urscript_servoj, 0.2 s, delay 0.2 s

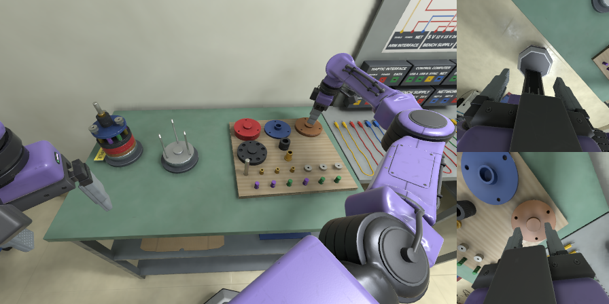R joints 110 81 63 56 -48 -99 -26, 450 -689 81, 10 6 -99, 50 -87 0, 48. L joints 147 36 71 114 103 108 -145, 349 85 307, 0 0 -100, 0 -100 0, 94. Torso joints 678. Base. Head -34 49. Camera 114 -44 592, 55 -37 -75, -57 -83 0
servoj([1.9244, 1.4132, 1.1067, 0.9757, -0.8328, -1.7357, -0.4541]) # right
rq_move(124) # right
servoj([2.5701, 0.6216, 1.2335, 1.9922, 1.8027, 1.8803, -2.5233]) # left
rq_move(0) # left
set_torso([0.678])
set_base([0.000, 0.000, 0.0000])
set_head([-0.6004, 0.8483])

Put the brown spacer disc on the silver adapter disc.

servoj([1.8617, 1.4038, 1.0682, 0.9668, -0.8257, -1.6236, -0.5149]) # right
servoj([2.5707, 0.6234, 1.2335, 1.9938, 1.8026, 1.8803, -2.5232]) # left
